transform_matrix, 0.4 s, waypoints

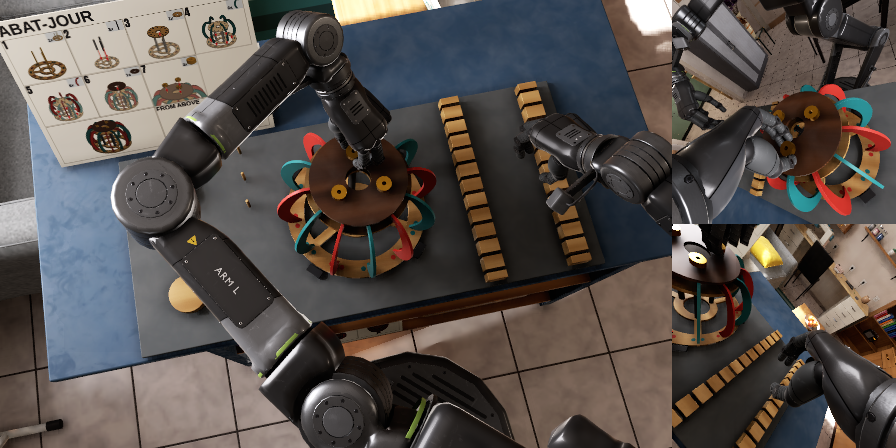R 491 155 211, 0 0 -100, 47 88 0, 36, tips 15 22 124, 23 72 125, 6 72 125, -10 40 66, -21 39 60. L 363 414 207, 0 0 -100, 25 97 0, 20, tips 15 -28 125, 24 -64 126, 6 -63 125, -10 -42 57, -21 -41 52. Base. Camera 21 234 1165, 22 14 -96, 51 -86 -1
right matrix: -0.885 0.466 -0.004 0.491 0.466 0.885 -0.001 0.155 0.003 -0.003 -1.000 0.211; gripper: 0.036; thumb: 0.015 0.022 0.124; index: 0.023 0.072 0.125; middle: 0.006 0.072 0.125; ring: -0.010 0.040 0.066; little: -0.021 0.039 0.060
left matrix: -0.968 0.251 0.000 0.363 0.251 0.968 0.001 0.414 0.000 0.001 -1.000 0.207; gripper: 0.020; thumb: 0.015 -0.028 0.125; index: 0.024 -0.064 0.126; middle: 0.006 -0.063 0.125; ring: -0.010 -0.042 0.057; little: -0.021 -0.041 0.052
base: 0.000 0.000 0.000

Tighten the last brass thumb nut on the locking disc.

right matrix: -0.885 0.466 -0.005 0.491 0.466 0.885 -0.001 0.155 0.003 -0.003 -1.000 0.211; thumb: 0.015 0.022 0.125; index: 0.023 0.073 0.126; middle: 0.006 0.073 0.125; ring: -0.010 0.041 0.066
left matrix: -0.821 -0.571 -0.003 0.362 -0.571 0.821 0.004 0.414 0.000 0.005 -1.000 0.207; gripper: 0.030; thumb: 0.015 -0.024 0.125; index: 0.024 -0.069 0.126; middle: 0.006 -0.069 0.125; ring: -0.010 -0.041 0.060; little: -0.021 -0.040 0.055
